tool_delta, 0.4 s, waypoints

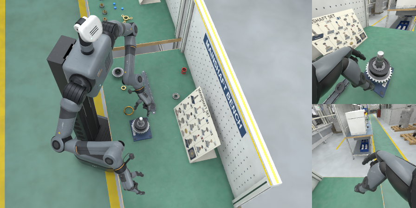R 15 1519 377, 67 74 6, 0 8 -100, 48, tips 17 2 124, 28 90 125, 6 44 75, -13 40 66. L 14 1776 927, -22 88 -41, -92 -5 38, 55, tips 17 3 124, 28 -94 126, 6 -44 75, -13 -40 66. Base. Camera 1922, 5 87 48, 100 -6 0

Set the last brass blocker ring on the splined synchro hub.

R500499499500500500501t500500500i500500500m500500500r500500500 L460567499514507474487t500490496i500508495m500500500r500499499 B500500500
